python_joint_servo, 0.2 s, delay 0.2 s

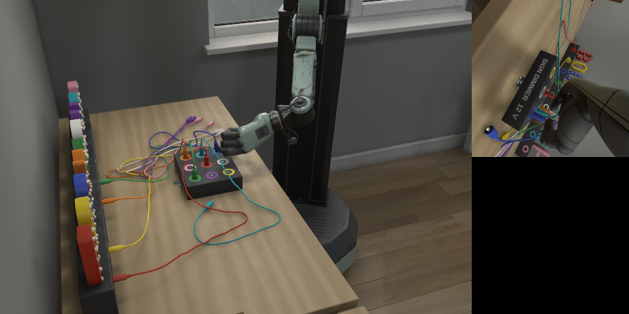R joints -7 1 67 -79 -67 23, 498 -186 94, -22 -92 -32, 97 -20 -9, 11, tips 22 35 129, 23 78 131, 8 52 89, -14 48 80. Torso joints 827. Base. Camera 1710 186 840, -82 -22 -53, -26 97 -1
arm.servo_j([-0.125, 0.025, 1.173, -1.376, -1.170, 0.408])
arm.gripper.move(0.011)
arm.move_thumb(0.022, 0.035, 0.129)
arm.move_index(0.023, 0.078, 0.131)
arm.move_middle(0.008, 0.052, 0.089)
arm.move_ring(-0.014, 0.048, 0.080)
torso.move(0.827)
base.move(0.000, 0.000, 0.000)

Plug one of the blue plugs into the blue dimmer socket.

arm.servo_j([-0.099, -0.014, 1.241, -1.354, -1.113, 0.489])
arm.move_middle(0.008, 0.053, 0.089)
arm.move_ring(-0.014, 0.049, 0.080)
